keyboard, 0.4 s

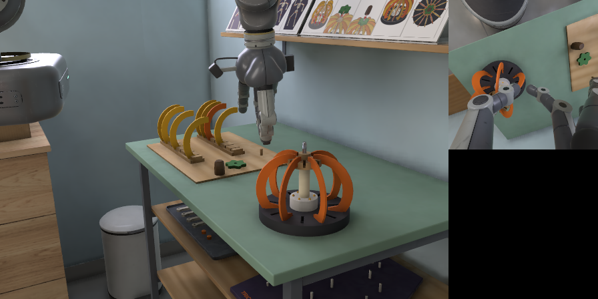R 75 243 940, 5 99 11, -7 -11 99, 11, tips 0 -18 176, 30 124 157, 0 16 178, -30 124 157. Base. Camera 414, -1 29 96, 100 3 0

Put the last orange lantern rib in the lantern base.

> a29 r10 w104 q5 l2 x1
